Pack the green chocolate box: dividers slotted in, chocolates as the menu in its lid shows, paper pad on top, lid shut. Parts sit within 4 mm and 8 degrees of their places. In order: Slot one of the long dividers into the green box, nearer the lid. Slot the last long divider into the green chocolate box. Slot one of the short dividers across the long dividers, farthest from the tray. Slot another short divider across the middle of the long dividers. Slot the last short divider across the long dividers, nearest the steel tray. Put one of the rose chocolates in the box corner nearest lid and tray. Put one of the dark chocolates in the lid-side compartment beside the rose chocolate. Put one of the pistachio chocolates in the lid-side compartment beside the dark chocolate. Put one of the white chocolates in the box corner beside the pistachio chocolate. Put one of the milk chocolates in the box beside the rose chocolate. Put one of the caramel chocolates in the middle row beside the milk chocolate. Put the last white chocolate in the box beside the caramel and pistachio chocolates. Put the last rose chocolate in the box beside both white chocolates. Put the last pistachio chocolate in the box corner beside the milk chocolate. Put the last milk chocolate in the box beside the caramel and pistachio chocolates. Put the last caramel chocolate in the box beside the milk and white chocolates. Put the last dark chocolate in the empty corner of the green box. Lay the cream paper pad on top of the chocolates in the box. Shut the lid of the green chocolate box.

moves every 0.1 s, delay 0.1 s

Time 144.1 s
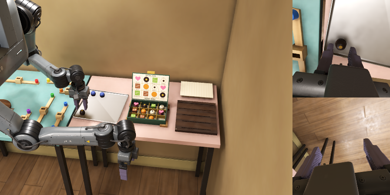C538 R481766465500600500478500403094e390712460 L415774570500600500599500488034e343717611

L500508501
hold
hold
L500500500500500500497
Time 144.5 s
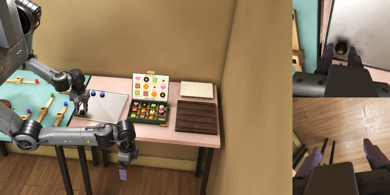C538 R480766465500600500478500403094e390712460 L414778570500600500599500488034e340718605

L500500499500500500496
hold
hold
L500500500500500500497
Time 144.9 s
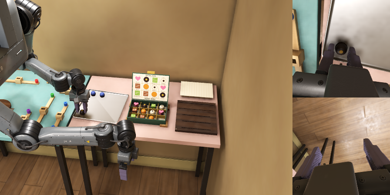C538 R480766465500600500478500403094e390712460 L414778570500600500599500488030e341718605

hold
L500500500500500500497
hold
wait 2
L503486500
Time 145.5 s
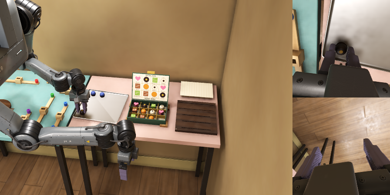C538 R480766465500600500478500403094e390712460 L414778570500600500599500488026e341718605

L507474499
L517474500
L527482496
L539490492
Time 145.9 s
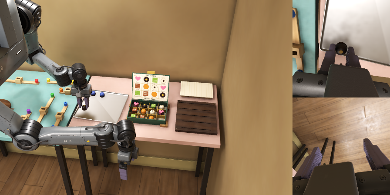C538 R480766465500600500478500403094e390712460 L419769570500600500599500488026e349717615

L548497492
L552499493e541513476
L551500493e541510475
L551500493
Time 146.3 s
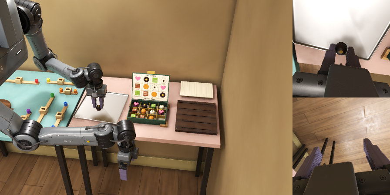C538 R480766465500600500478500403094e390712460 L440767567500600500599500488026e366722608

L551500492
L551499493
L551499493
L551500493
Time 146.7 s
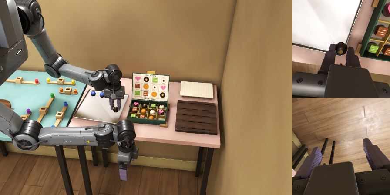C538 R480766465500600500478500403094e390712460 L463768564499600500599501488026e384724595

L551500492
L551500492
L551500493
L551500494
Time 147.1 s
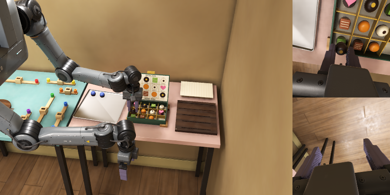C538 R480766465500600500478500403094e390712460 L485768561499600500599501488026e401721581

L551499494
L551500493
L549502494
L538509495
